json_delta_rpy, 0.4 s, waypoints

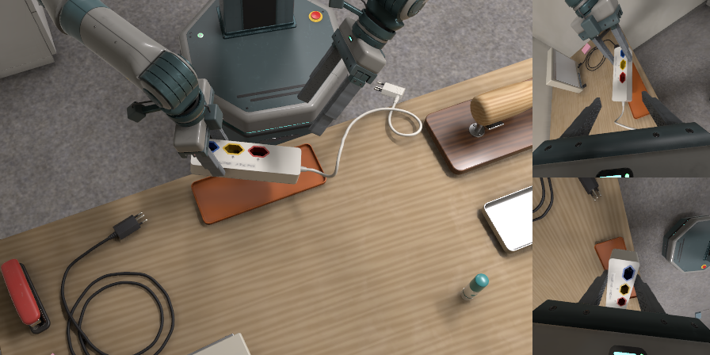R 743 -235 934, 3 23 -97, -97 26 3, 58. L 730 -56 1014, 30 -60 -74, -92 3 -40, 95. Camera 1322 -264 2015, -43 9 -90, 20 98 0

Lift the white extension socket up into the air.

{"right": {"position": {"x": 31.2, "y": -0.6, "z": 7.3}, "rotation": {"roll": -8.6, "pitch": -3.6, "yaw": 23.3}, "grip": 0.39}, "left": {"position": {"x": 4.8, "y": -16.5, "z": -23.9}, "rotation": {"roll": -8.2, "pitch": 4.5, "yaw": 7.1}}}
